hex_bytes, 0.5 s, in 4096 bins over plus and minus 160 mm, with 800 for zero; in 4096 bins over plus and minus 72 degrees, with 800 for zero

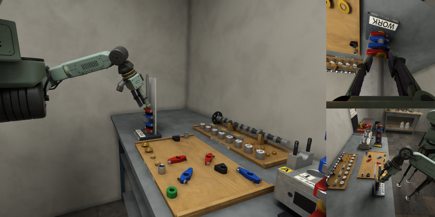R -91 147 835, 39 87 29, -60 0 80, 41. Base. Camera 327, 0 21 98, 100 0 0

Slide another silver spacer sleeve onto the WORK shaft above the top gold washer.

BBC56679080A866800BAD800800800
